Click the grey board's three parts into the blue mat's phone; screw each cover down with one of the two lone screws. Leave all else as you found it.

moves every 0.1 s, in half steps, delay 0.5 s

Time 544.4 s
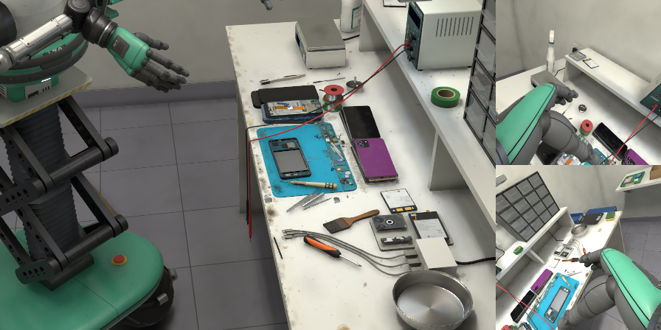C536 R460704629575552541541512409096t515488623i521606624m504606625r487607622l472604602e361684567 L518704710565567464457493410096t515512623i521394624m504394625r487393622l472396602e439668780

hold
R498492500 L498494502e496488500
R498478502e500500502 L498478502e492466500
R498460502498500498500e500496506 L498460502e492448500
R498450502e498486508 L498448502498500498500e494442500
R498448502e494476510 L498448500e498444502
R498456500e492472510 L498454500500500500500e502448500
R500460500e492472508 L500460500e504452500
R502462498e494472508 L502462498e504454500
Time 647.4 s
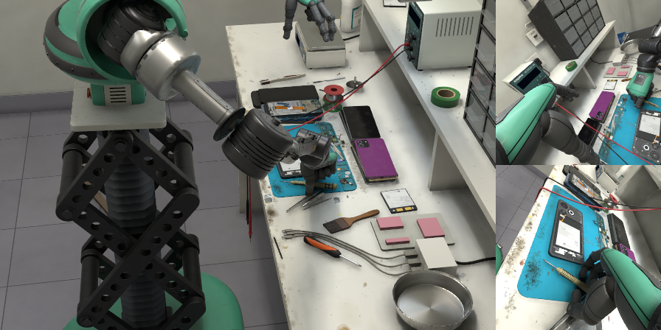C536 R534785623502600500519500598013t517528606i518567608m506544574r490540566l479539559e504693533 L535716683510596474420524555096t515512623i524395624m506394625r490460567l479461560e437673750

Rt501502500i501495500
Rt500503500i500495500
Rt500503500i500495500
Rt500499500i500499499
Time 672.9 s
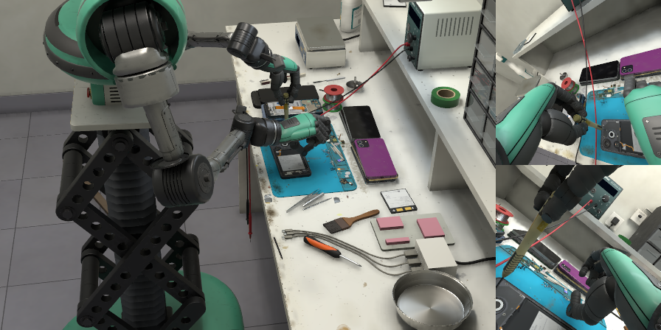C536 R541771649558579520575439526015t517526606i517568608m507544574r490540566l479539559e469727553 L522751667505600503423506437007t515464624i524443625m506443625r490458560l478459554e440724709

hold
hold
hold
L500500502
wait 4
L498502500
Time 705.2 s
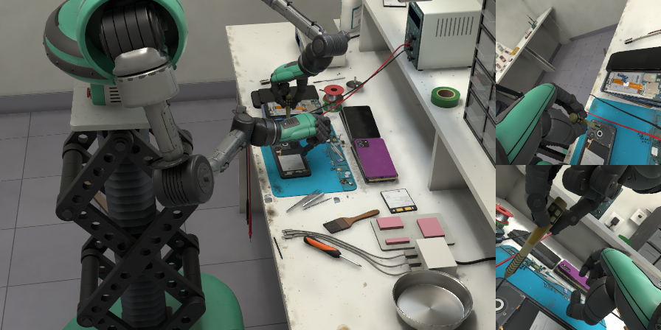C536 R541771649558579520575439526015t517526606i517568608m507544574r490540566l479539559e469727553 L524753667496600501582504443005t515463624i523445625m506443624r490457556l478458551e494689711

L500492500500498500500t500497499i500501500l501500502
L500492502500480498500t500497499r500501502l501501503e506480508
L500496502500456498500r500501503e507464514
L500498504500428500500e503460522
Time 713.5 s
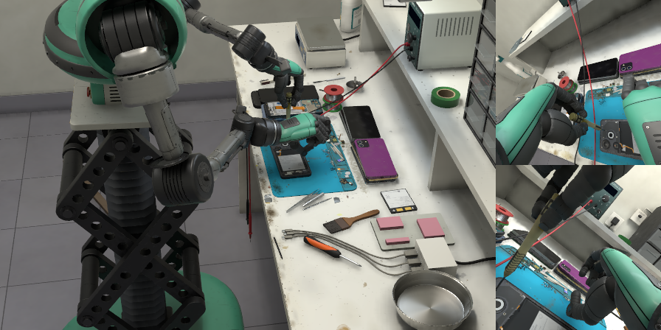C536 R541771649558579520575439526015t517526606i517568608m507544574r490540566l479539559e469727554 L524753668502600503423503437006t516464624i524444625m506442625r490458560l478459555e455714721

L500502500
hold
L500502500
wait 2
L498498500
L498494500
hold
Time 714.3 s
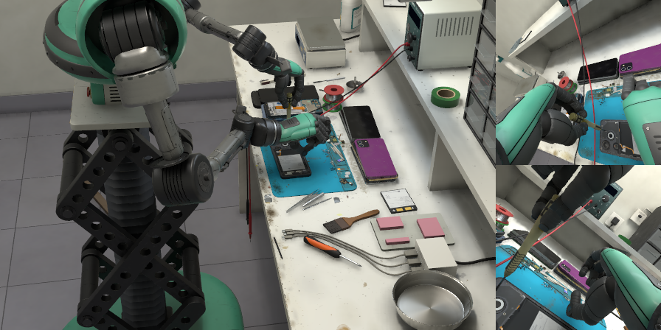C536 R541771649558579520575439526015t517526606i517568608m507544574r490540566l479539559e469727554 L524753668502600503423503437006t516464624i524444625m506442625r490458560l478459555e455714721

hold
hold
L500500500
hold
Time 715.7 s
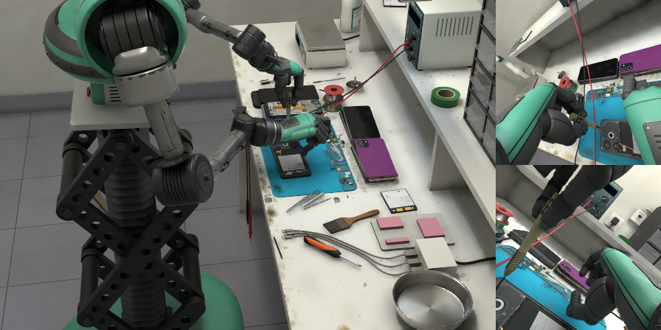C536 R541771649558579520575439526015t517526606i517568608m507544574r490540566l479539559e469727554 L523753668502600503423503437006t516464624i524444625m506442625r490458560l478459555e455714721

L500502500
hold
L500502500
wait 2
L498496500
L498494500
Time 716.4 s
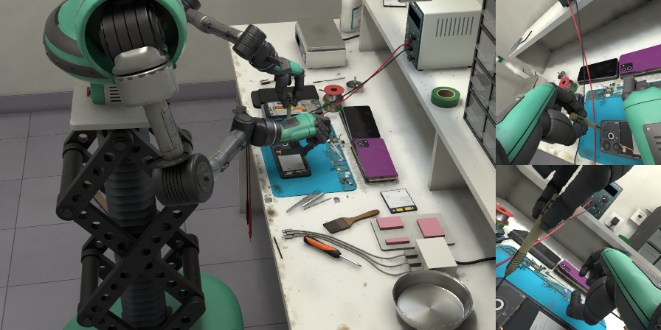C536 R541771649558579520575439526015t517526606i517568608m507544574r490540566l479539559e469727554 L524753668502600503423503437006t516464624i524444625m506442625r490458560l478459555e455714721

hold
hold
hold
L500500500
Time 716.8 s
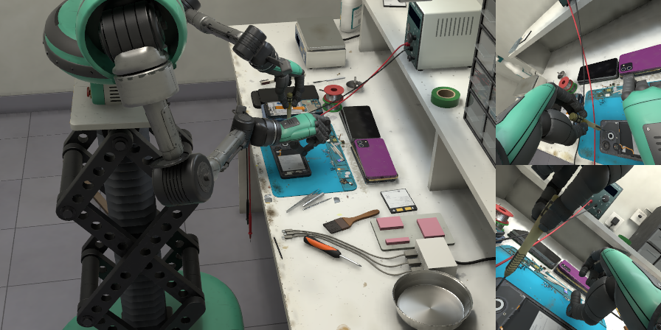C536 R541771649558579520575439526015t517526606i517568608m507544574r490540566l479539559e469727554 L524753668502600503423503437006t516464624i524444625m506442625r490458560l478459555e454714721

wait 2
L500502500
hold
L500502500
L500502500
L498502500
hold
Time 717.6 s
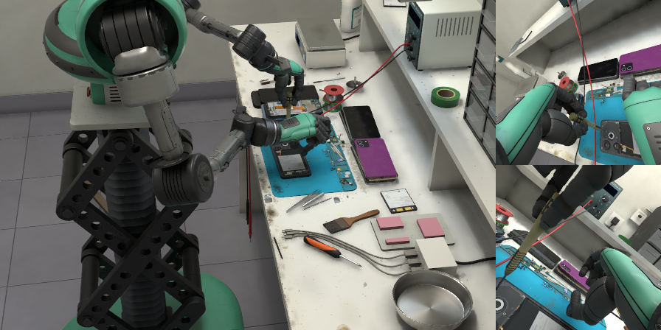C536 R541771649558579520575439526015t517526606i517568608m507544574r490540566l479539559e469727554 L524753668502600503423503437006t516464624i524444625m506442625r490458560l478459555e454714721

hold
hold
hold
hold
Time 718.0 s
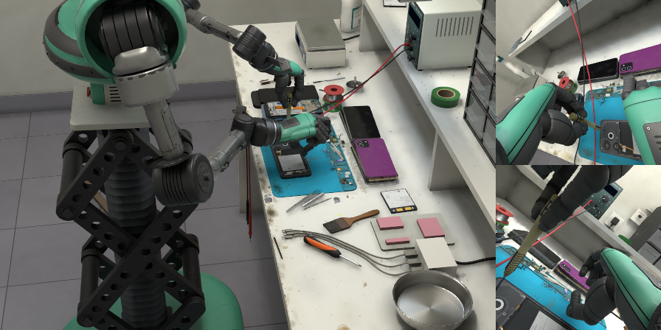C536 R541771649558579520575439526015t517526606i517568608m507544574r490540566l479539559e469727554 L524753668502600503423503437006t516464624i524444625m506442625r490458560l478459555e454714721

hold
hold
hold
L500500500500504500500t499495499m500502499
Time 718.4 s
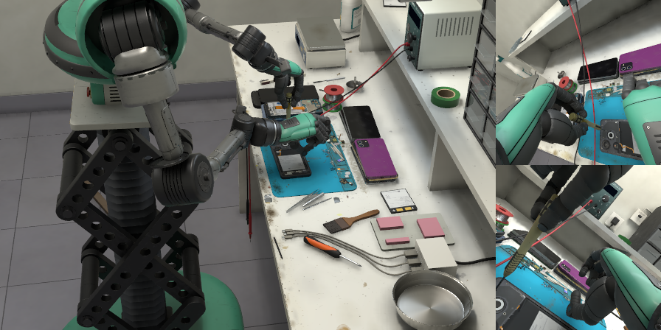C536 R541771649558579520575439526015t517526606i517568608m507544574r490540566l479539559e469727554 L523753668502600503423503437006t516464624i524444625m506442625r490458560l478459555e454714721

L500500500500522500500t500492498i499503499m500504498r500500498l501500499
L500500500500546498500t500491498i499504499l500499498
L498500500500570498500t500491497i499504498m500505498r500499497
L498502502500590498500l500499498
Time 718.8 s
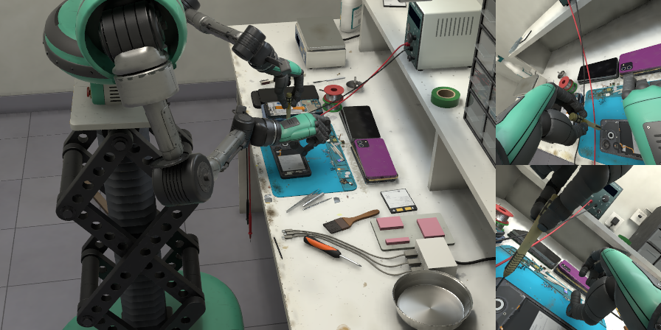C536 R541771649558579520575439526015t517526606i517568608m507544574r490540566l479539559e469727554 L523753668502600503423503437006t516464624i524444625m506442625r490458560l478459555e454714721

L498502502498598496500r500499498
L496500502498600498500t501490497i499505499l500500498
L496500500498600498500t501489496i499506498m499506497
L500502502498600498500
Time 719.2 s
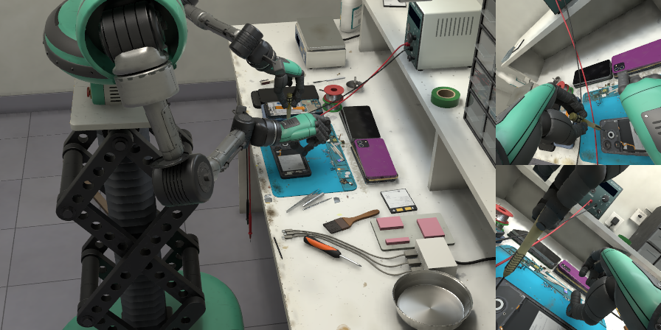C536 R541771649558579520575439526015t517526606i517568608m507544574r490540566l479539559e469727554 L524753668503600503410504456005t515463624i524444625m506442625r490458559l478459553e451708729

L500502504498598498500r499500499
L502500504494588504500
L504500502494588504500
L506502502498602496500
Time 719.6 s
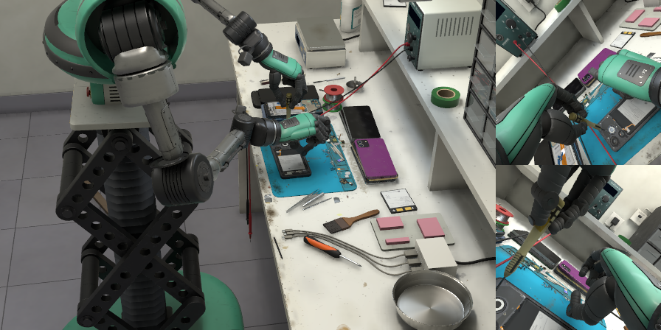C536 R541771649558579520575439526015t517526606i517568608m507544574r490540566l479539559e469727554 L523754668505600500404505526005t515463624i524444625m506442625r490457557l478458551e446689743

L504502500500610492500
L502502498498608496500
L502502496500602500500
L502502496500600500500
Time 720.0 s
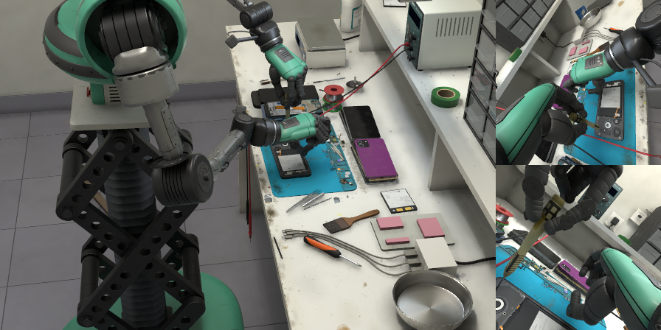C536 R541771649558579520575439526015t517526606i517568608m507544574r490540566l479539559e469727554 L522754668503600494442506581004t515463624i524445625m505443624r489457556l478459551e451681745

L502502496500600500500
L502502498502600500500
L502502498504602500500
L502502496504602500500
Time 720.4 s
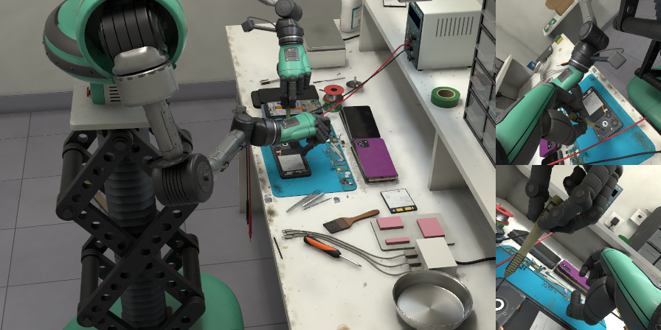C536 R541771649558579520575439526015t517526606i517568608m507544574r490540566l479539559e469727554 L523754668502600492515508599004t515463623i524445625m505443624r489457556l478459551e464688738

L502502496502600502500
L502502496502600502500
L502502498502600500500
L500502496502598500500
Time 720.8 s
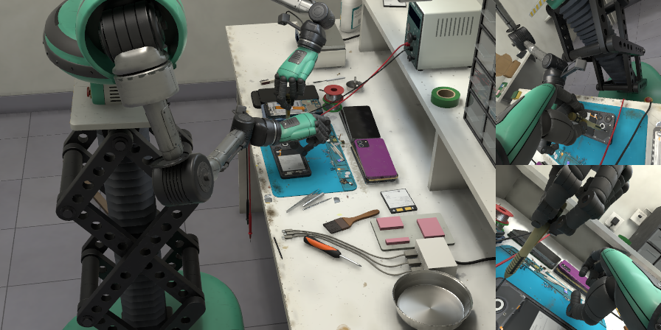C536 R541771649558579520575439526015t517526606i517568608m507544574r490540566l479539559e469727554 L523754668497600492577507563004t515462623i524444625m505443624r489457556l478459551e480691726

L500500496502582500500
L500500498502562500500
L500500500502534500500
L500500500502512500500
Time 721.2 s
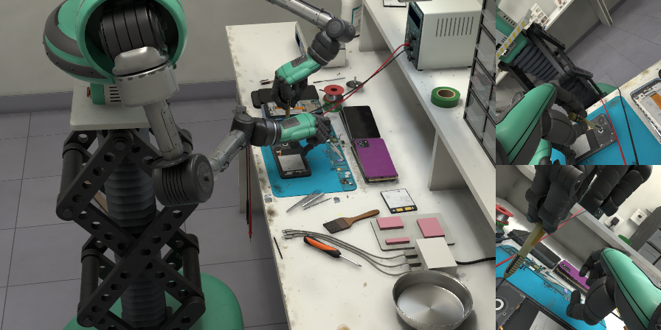C536 R541771649558579520575439526015t517526606i517568608m507544574r490540566l479539559e469727554 L524754667493600496600507495004t515462623i524444625m505443624r489457556l478459551e491690714

Li498507498
Lt500494498i498504498m501504498
Le506490500
L500496500t500495499i499503499m501503499
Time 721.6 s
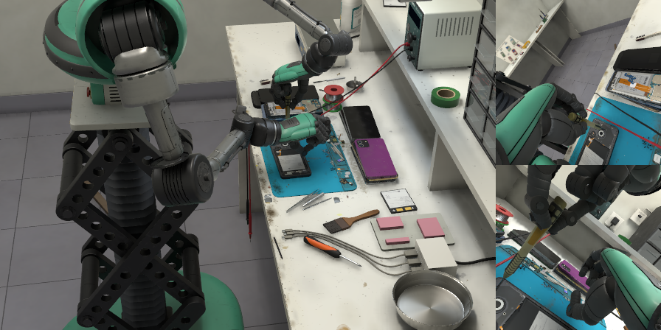C536 R541771649558579520575439526015t517526606i517568608m507544574r490540566l479539559e469727554 L524754667493600501583506445004t515463623i524444625m505443624r489457556l478459551e495688710

L500492500t500496500i500502500m500502500l501500501
L500490500500488500500t500497500r500500501e504484504
L500494502500466500500i500501499m500502499r500501502l501501502e508470510
L500496506498440500500i499501499r500501503l501501502e505460520
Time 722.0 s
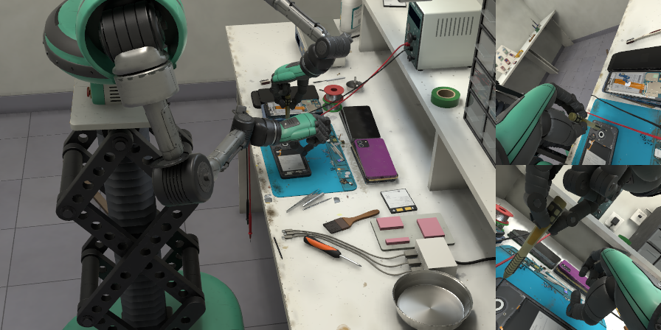C536 R541771649558579520575439526015t517526606i517568608m507544574r490540566l479539559e469727554 L523754667493600501582507443005t515463624i523444625m506443624r489457556l478459551e495687710

L500498506498414500500m500501499l501501502e488472537
L500498506498398500500r500500502l500500502
L496500506498392500500t501496499i500502500
L494498506498392500500
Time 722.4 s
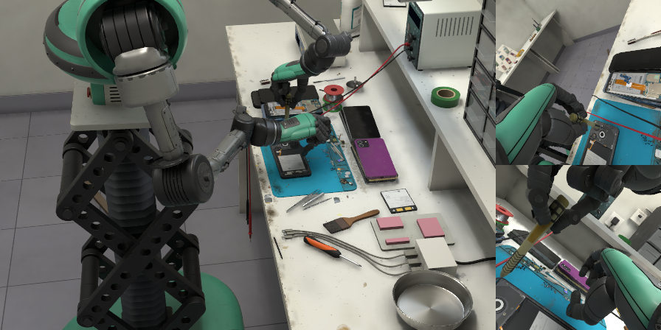C536 R541771649558579520575439526015t517526606i517568608m507544574r490540566l479539559e469727554 L523752667493600501586507449006t515464625i524444625m506442625r489457556l478459551e496683711

L494498506498392498500
L494498504498392498500
L494498502496392498500e413488570
L494498500496392498500
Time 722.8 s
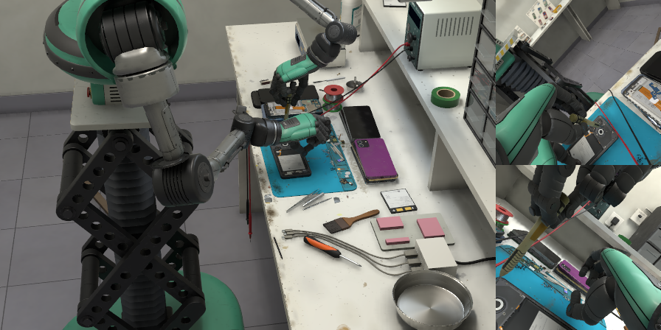C536 R541771649558579520575439526015t517526606i517568608m507544574r490540566l479539559e469727554 L523752668494600496599507511007t515464625i523443625m506442625r490458559l478460554e491681721

L494498498498392498500
L494500498498398498500
L496500498498412498500
L498500496498424498500
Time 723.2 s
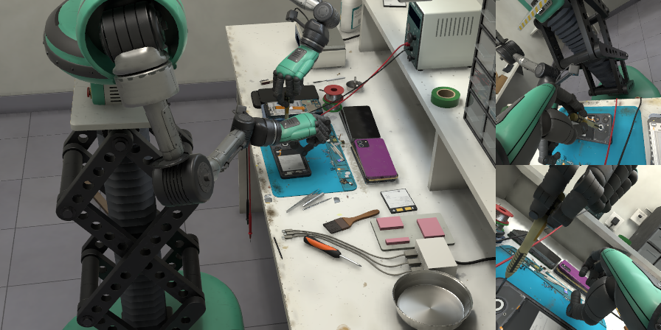C536 R541771649558579520575439526015t517526606i517568608m507544574r490540566l479539559e469727554 L523752668499600493562506578006t515464625i524443625m506442625r490458560l478459554e474681736

L498498494498430498500
L496498494498434498500
L496498494498436500500e470514503
L498500494498434500500e468536497
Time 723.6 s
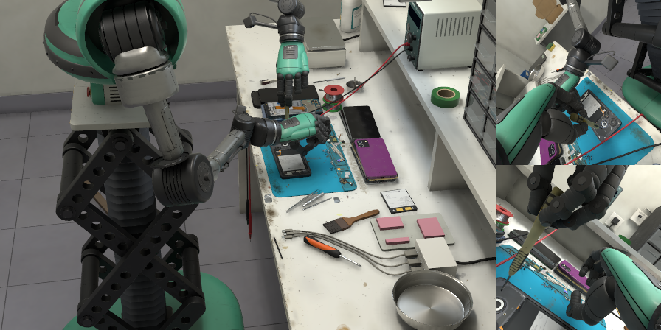C536 R541771649558579520575439526015t517526606i517568608m507544574r490540566l479539559e469727554 L522752668505600494490506599006t515464625i524443625m506442625r490458560l478459554e458676745

L502502496500426498500e472554489
L504502496502416498500
L506498496500404498500
L508498496500396498500
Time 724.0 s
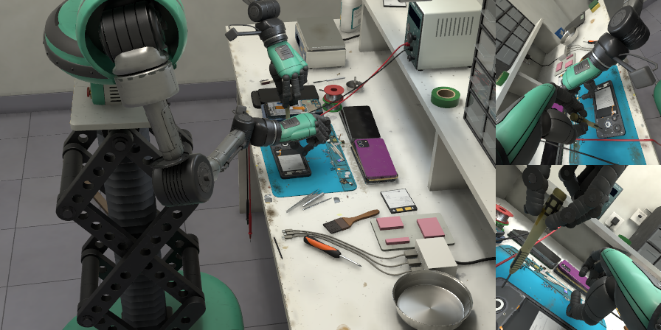C536 R541771649558579520575439526015t517526606i517568608m507544574r490540566l479539559e469727554 L521752667508600497443507582006t515464625i524443625m506442625r490458560l478459554e451676747

L508500496500392498500
L508500496502390498500
L506502496502402500500e542588406
L502502496502422502500
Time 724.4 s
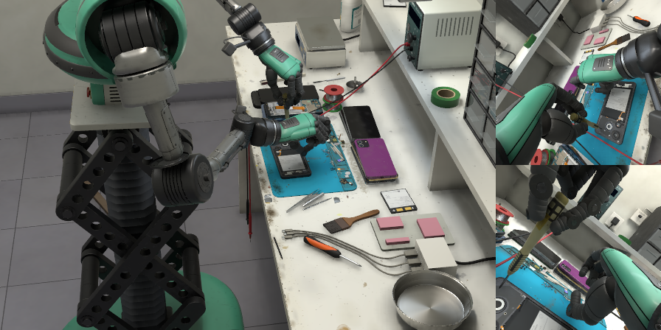C536 R541771649558579520575439526015t517526606i517568608m507544574r490540566l479539559e469727554 L521753667508600501408507538006t515464625i524443625m506442625r490458560l478459554e448689743

L500502498502450502500
hold
hold
hold
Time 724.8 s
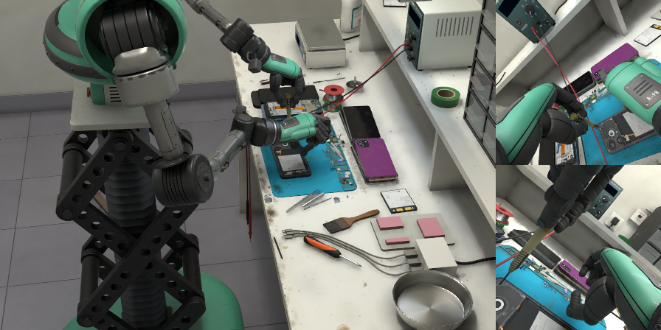C536 R541771649558579520575439526015t517526606i517568608m507544574r490540566l479539559e469727554 L523753666506600506408508462006t515464625i524443625m506442625r490458560l478459554e455709726

L500500502
L500500506490500502500
L497500512482500503500
L496500510486500503500
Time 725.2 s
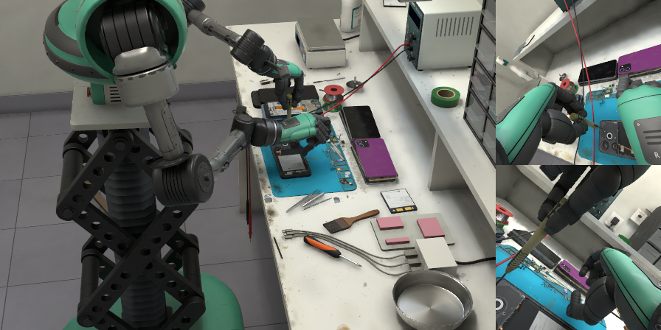C536 R541771649558579520575439526015t517526606i517568608m507544574r490540566l479539559e469727554 L523753666503600507423507437006t515464625i524443625m506442625r490458560l478459554e458714719

L498498504
hold
hold
hold
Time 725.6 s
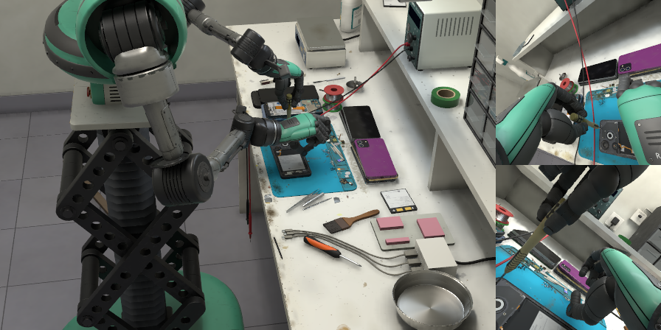C536 R541771649558579520575439526015t517526606i517568608m507544574r490540566l479539559e469727554 L523753667502600503423504437006t515464625i524443625m506442625r490458560l478459554e455713722

hold
L500500498
hold
hold
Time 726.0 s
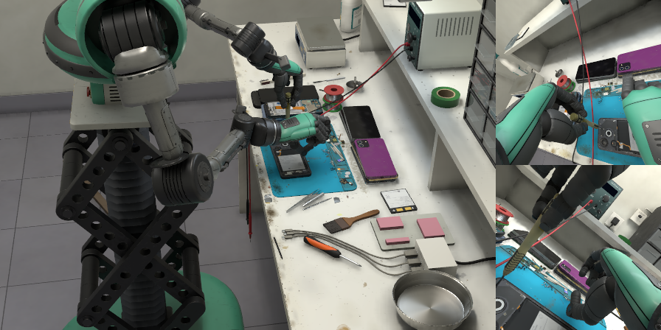C536 R541771649558579520575439526015t517526606i517568608m507544574r490540566l479539559e469727554 L523753667501600499423500437006t515464625i524443625m506442625r490458560l478459554e455712723

hold
hold
hold
L502500500
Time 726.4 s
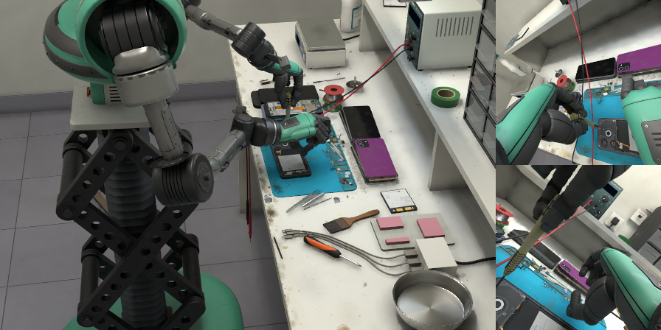C536 R541771649558579520575439526015t517526606i517568608m507544574r490540566l479539559e469727554 L523753667501600499423500437006t515464625i524443625m506442625r490458560l478459554e455712722

hold
hold
hold
L498498500
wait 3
L500500498
hold
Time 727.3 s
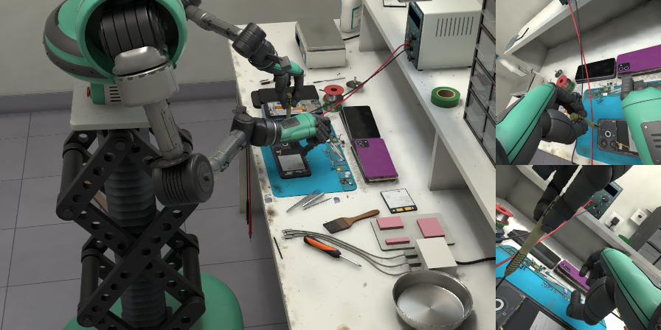C536 R541771649558579520575439526015t517526606i517568608m507544574r490540566l479539559e469727554 L523753667501600499423500437006t515464625i524443625m506442625r490458560l478459554e455713722

hold
hold
hold
hold
hold
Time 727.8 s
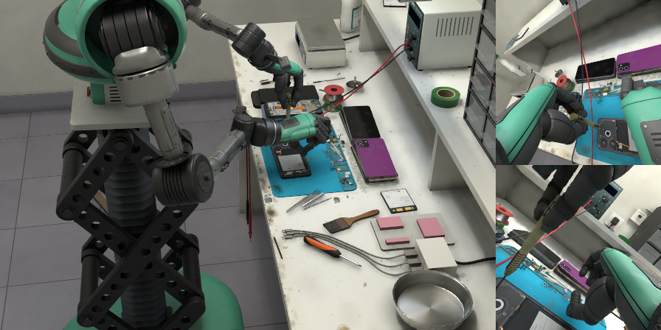C536 R541771649558579520575439526015t517526606i517568608m507544574r490540566l479539559e469727554 L523753667501600499423500437006t515464625i524443625m506442625r490458560l478459554e455713722

hold
hold
hold
L500500500
L500502500
hold
L500502500
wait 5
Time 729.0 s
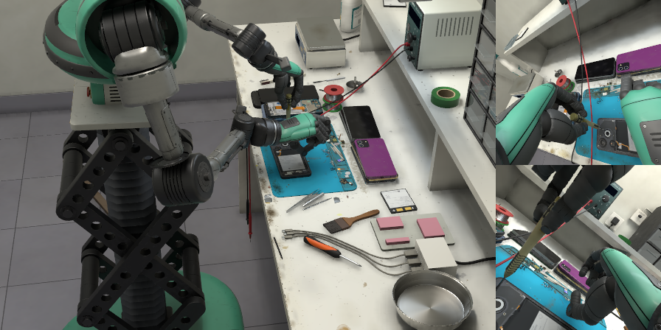C536 R541771649558579520575439526015t517526606i517568608m507544574r490540566l479539559e469727554 L523753667501600499423500437006t515464625i524443625m506442625r490458560l478459554e455713722

L500500500500504500500
L500500500498522500500t501494498i499503499m500502500l501500500
L500500500498544500500r500500499l501500499
L500500502500570500500t501494498
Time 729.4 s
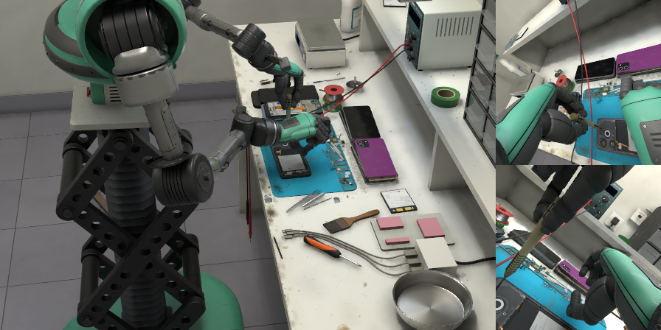C536 R541771649558579520575439526015t517526606i517568608m507544574r490540566l479539559e469727554 L523753667501600499423500437006t515464625i524443625m506442625r490458560l478459554e455713722

L500500502500590500500r500500498
L498500502498598500500t501493498i499504499m500503499l500499499
L498500502498600500500t501492497i499505498r500499498l500499498
L500500502498600500500m500504498r500499498
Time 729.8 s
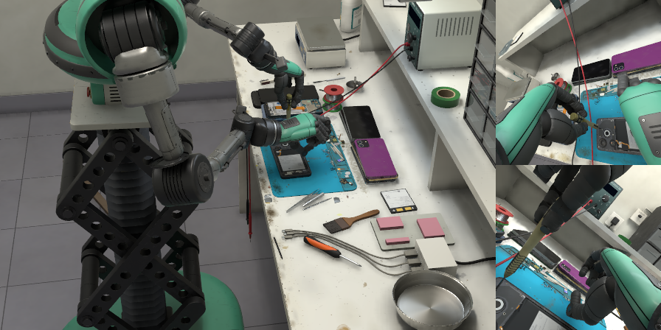C536 R541771649558579520575439526015t517526606i517568608m507544574r490540566l479539559e469727554 L523754667501600498413500450006t516463624i524443625m506442625r490458560l478460554e453709727

L502500504498598500500r500499498
L502500504498598500500t501490497
L504500504498598500500t501488496i499506498m500504498
L506502502498598500500t501487496
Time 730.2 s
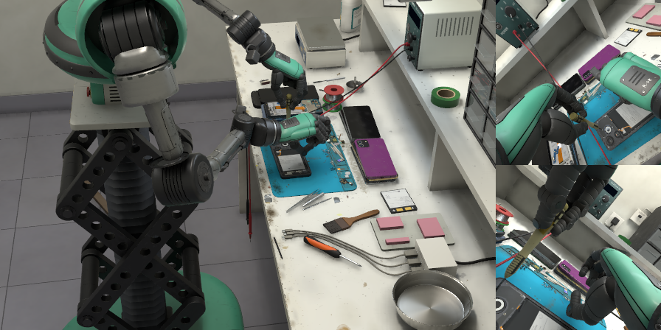C536 R541771649558579520575439526015t517526606i517568608m507544574r490540566l479539559e469727554 L523754667499600498401500517005t516463624i523443625m506442625r490458558l478459552e448694740

L504502500498600500500m499505498
L502502498498600502500
L502502496498600502500
L502502496500600502500
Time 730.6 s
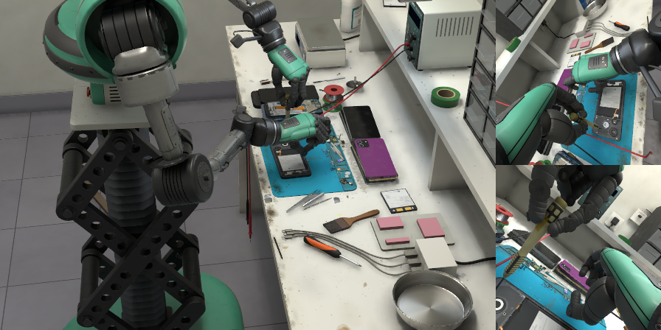C536 R541771649558579520575439526015t517526606i517568608m507544574r490540566l479539559e469727554 L523754667498600499438500578005t516463624i524444625m507443624r490457556l478459551e451684744

L500502498500600502500
L500502498502600502500
L500502498502600500500t501490497
L500502498502602500500
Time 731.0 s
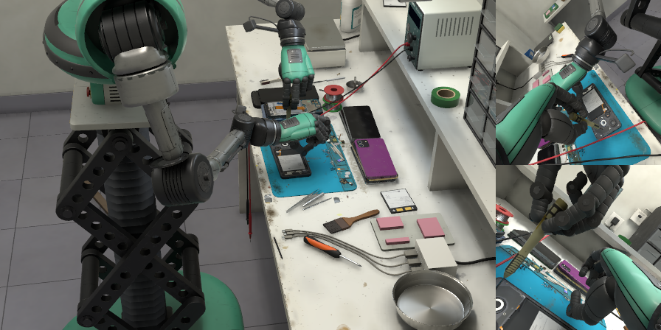C536 R541771649558579520575439526015t517526606i517568608m507544574r490540566l479539559e469727554 L524754667498600499506501600004t516462624i524444625m506442625r490457556l478459551e463688739

L500502498502600502500
L500502498502600502500
L500502498502600500500
L500502498504600500500
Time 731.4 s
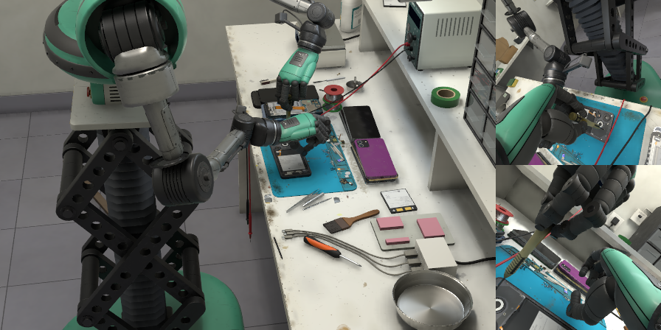C536 R541771649558579520575439526015t517526606i517568608m507544574r490540566l479539559e469727554 L524754667498600500571501571004t516462624i524444625m506442625r490457556l478459551e478692727

L498502498504598500500
L498500498502582500500
L500500500502560500500
L500500500502534500500t500491497m500504498
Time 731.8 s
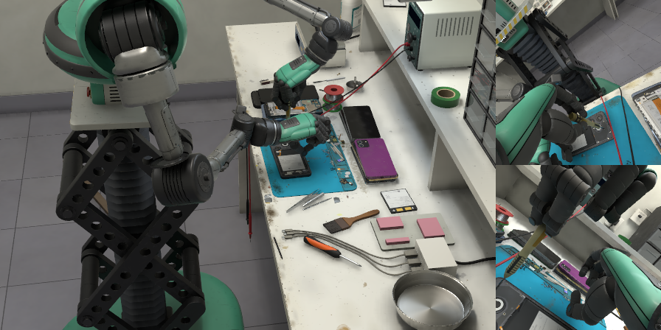C536 R541771649558579520575439526015t517526606i517568608m507544574r490540566l479539559e469727554 L524754667499600501600501505004t516462624i524444625m506443625r490457556l478459551e489691716

hold
Lt500493498i498505499m501503499
Lt500494498i499504499
hold
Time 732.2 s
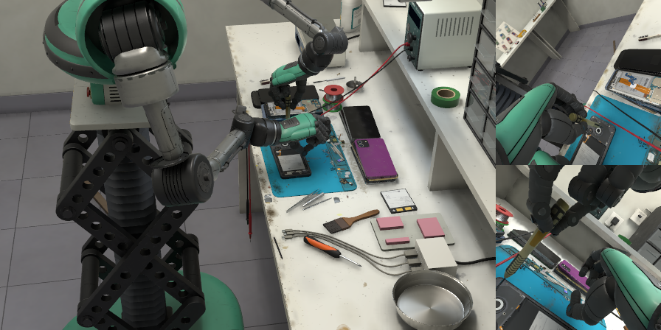C536 R541771649558579520575439526015t517526606i517568608m507544574r490540566l479539559e469727554 L524754666501600502585501448004t516462624i524444625m506443624r490457556l478459551e493689712

Li499504498
Lt500494498m500503499
L500500500t500495498i499502499m499502499
L500494500t500496499r500500501l501500501
